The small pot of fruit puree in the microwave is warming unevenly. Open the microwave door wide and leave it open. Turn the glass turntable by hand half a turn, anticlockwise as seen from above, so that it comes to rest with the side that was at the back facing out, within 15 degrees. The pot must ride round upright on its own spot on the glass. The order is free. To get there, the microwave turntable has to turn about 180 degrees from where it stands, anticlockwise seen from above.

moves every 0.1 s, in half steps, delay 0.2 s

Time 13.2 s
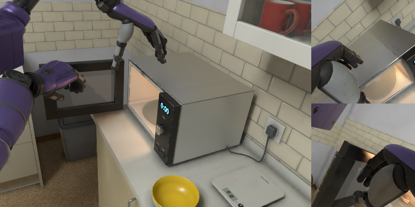C529 R410643516509582557538444574029t526554717i536609719m507610719r479610713l452614691e410603330 L491599508507600504409508460168t526519716i537318718m507317719r478316713l451319680e386519598

Re496522486
hold
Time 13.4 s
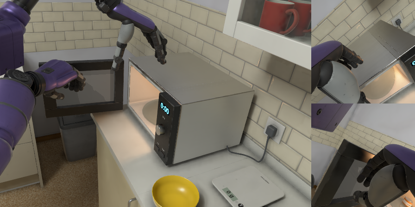C529 R409643518509581557536443574029t526554717i536609719m507610719r479610713l452614691e410605332 L491599506506600504409507459168t526519716i537318718m507317719r478316713l451319680e387517596

hold
hold
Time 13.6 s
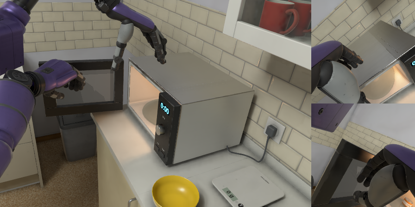C529 R409642518510581558536443574029t526554717i536609719m507610719r479610713l452614691e410607332 L491598506507600503409508459168t526519716i537318718m507317719r478316713l451319680e387517596

R498500501
L496494500
